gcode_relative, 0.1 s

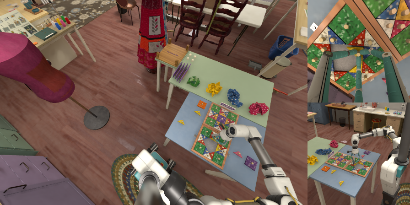R 553 -235 43, 0 0 -100, 48 -88 0, 9, tips 0 -12 199, 8 5 198, -9 5 198. Base. Camera 86 34 1039, 33 32 -89, 68 -73 -1

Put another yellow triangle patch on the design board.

G91 G1 X0.0 Y0.0 Z-2.7 A0.0 B0.0 C0.0 S0.0
